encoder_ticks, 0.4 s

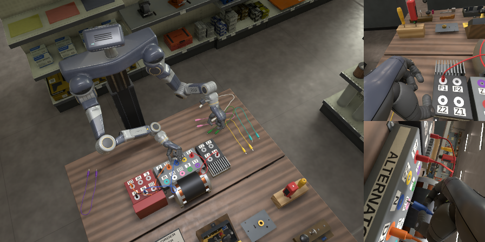R joints 1 65 -112 82 -9 -69 39, 538 81 98, 79 -36 -50, 43 90 5, 2, tips 20 34 106, 18 57 108, 6 45 63, -10 43 56, -22 42 51. L joints 62 32 -32 104 39 -87 21, 499 361 202, 19 -41 -89, -90 -43 0, 14, tips 17 -26 107, 17 -68 108, 6 -43 74, -10 -40 66, -21 -39 59. Torso joints 671. Base. Camera 1181 -140 1587, -50 22 -84, 48 88 -5
2054,2785,776,2980,1948,1266,2488,2,20,34,106,18,57,108,6,45,63,-10,43,56,-22,42,51,2754,2407,1678,3230,2491,1053,2282,14,17,-26,107,17,-68,108,6,-43,74,-10,-40,66,-21,-39,59,671,0,0,2048

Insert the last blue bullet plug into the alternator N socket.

2043,2804,783,2970,2018,1277,2419,0,20,39,104,20,52,105,6,45,63,-10,43,56,-21,41,51,2754,2407,1678,3230,2491,1053,2282,15,17,-26,107,18,-68,108,6,-43,74,-10,-41,66,-21,-39,59,671,0,0,2048
